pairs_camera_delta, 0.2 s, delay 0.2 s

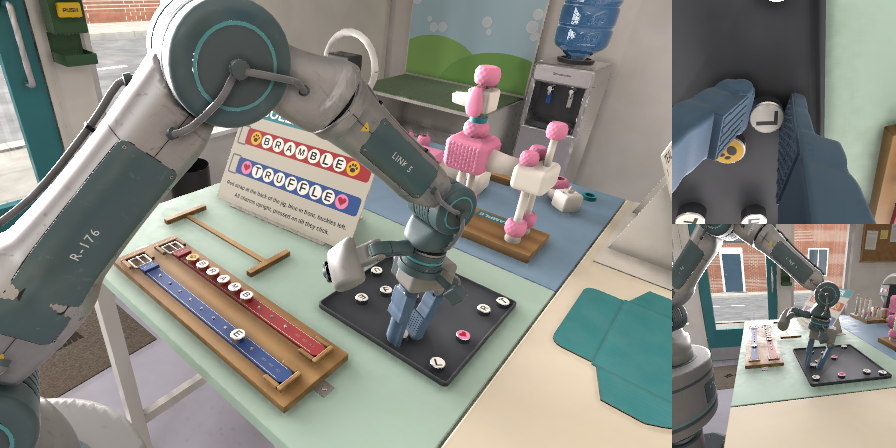R 103 187 758, -20 88 43, -88 4 -48, 22. Base. Camera 1370, 4 -87 -50

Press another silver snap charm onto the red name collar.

position x=-27 y=-45 z=-20 rotation rx=+0.1 ry=-0.9 rz=-0.4 grip=-10 | base forward=+0 left=+0 turn_left=+0.0
